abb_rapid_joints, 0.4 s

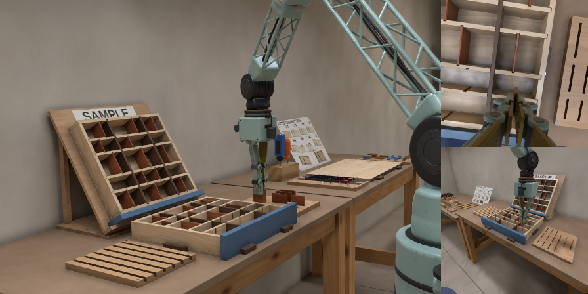R joints 28 40 102 -1 37 -28, 715 -367 127, 0 -2 -100, 2 -100 2, 3. Torso joints 149. Camera -177 1108 477, 58 -81 -12, -82 -58 -2
MoveAbsJ [27.8,39.7,102.4,-1.4,37.5,-27.9], vmax, fine, tool0;
g_MoveTo 3.4;
Set_torso [148.6];

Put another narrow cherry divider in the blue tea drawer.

MoveAbsJ [21.3,38.0,106.3,-0.2,35.7,-22.4], vmax, fine, tool0;
g_MoveTo 0.0;
